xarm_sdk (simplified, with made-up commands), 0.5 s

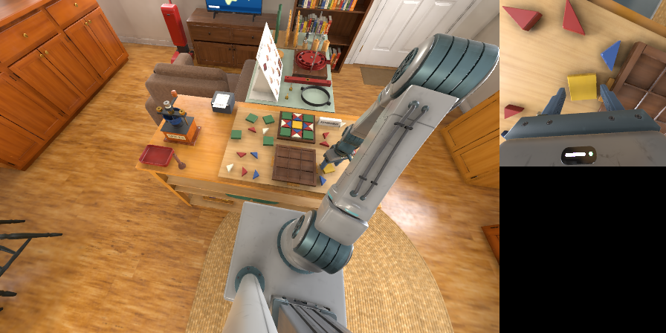R 454 -147 46, -1 0 -100, -43 90 1, 67. Base. Camera -12 162 757, 47 9 -88, 19 -98 0
arm.set_servo_cartesian([453.6, -146.5, 46.0, 179.7, -0.3, -154.3])
arm.set_gripper_position(517)
base.move(0.0, 0.0, 0.0)

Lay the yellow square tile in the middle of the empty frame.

arm.set_servo_cartesian([453.2, -145.7, 32.8, 179.8, -0.4, -154.4])
